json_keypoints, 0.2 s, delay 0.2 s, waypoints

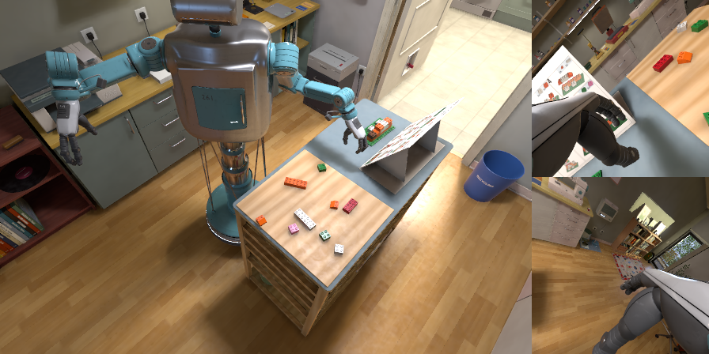R 476 -318 442, 0 0 -100, 100 0 0, 96, tips 15 -12 123, 21 106 124, 4 106 125. L 93 554 99, 0 1 -100, -65 -76 0, 52, tips 15 -13 124, 24 -80 125, 6 -80 126. Base. Camera 1047 257 1099, -60 -5 -80, -8 100 -1
{"right": {"points": [475.9, -318.2, 562.0, 417.7, -317.9, 442.1, 533.7, -318.0, 441.9], "thumb": [15.0, -11.9, 123.1], "index": [21.2, 105.6, 124.3], "middle": [4.0, 106.2, 125.3]}, "left": {"points": [93.5, 553.1, 218.9, 69.5, 526.5, 98.8, 116.9, 581.2, 99.0], "thumb": [15.0, -12.8, 124.3], "index": [24.0, -80.3, 125.4], "middle": [6.0, -80.1, 125.7]}, "base": [0.0, 0.0, 0.000]}

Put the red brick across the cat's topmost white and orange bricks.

{"right": {"points": [475.1, -317.6, 562.1, 417.1, -317.6, 442.1, 533.1, -317.6, 442.0]}, "left": {"points": [196.6, 522.0, 208.9, 171.2, 495.2, 89.0, 220.8, 548.5, 88.7], "thumb": [15.1, -13.0, 124.2], "index": [24.0, -79.4, 125.4], "middle": [6.0, -80.0, 125.7]}, "base": [0.4, -0.3, 0.000]}
